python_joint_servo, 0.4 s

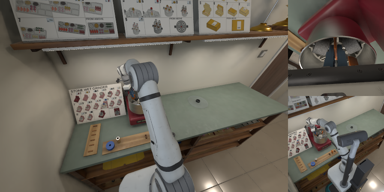R joints -8 37 78 -12 75 -47, 648 41 220, -13 -22 -97, 86 -52 0, 5. Torso joints 548. Base. Camera 7 127 731, 75 -21 -63, -27 -96 0
arm.servo_j([-0.145, 0.645, 1.354, -0.209, 1.314, -0.812])
arm.gripper.move(0.005)
torso.move(0.548)
base.move(0.000, 0.000, 0.000)

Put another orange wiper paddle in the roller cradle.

arm.servo_j([-0.143, 0.650, 1.356, -0.208, 1.308, -0.808])
arm.gripper.move(0.000)
